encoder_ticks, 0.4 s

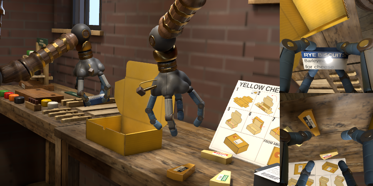R joints 52 89 -131 124 45 -57 45, 548 -241 156, 26 1 -97, 67 71 18, 104, tips 0 -62 179, 62 0 179, 0 62 179, -62 0 179. L joints 25 -14 -17 133 -4 -105 20, 470 270 153, 25 3 -97, -84 -49 -23, 75, tips 0 47 178, 48 1 178, -1 -47 178, -48 0 178. Torso joints 544. Base. Camera -165 -1270 452, 48 86 -16, 88 -48 4
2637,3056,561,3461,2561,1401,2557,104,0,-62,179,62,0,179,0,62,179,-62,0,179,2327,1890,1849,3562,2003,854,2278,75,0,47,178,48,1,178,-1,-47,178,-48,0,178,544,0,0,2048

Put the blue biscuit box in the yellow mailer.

2637,3056,561,3461,2561,1401,2557,104,0,-62,179,61,0,179,0,61,179,-62,0,179,2308,1879,1738,3547,1983,852,2578,60,0,41,176,39,-4,176,5,-39,176,-38,6,175,544,0,0,2048
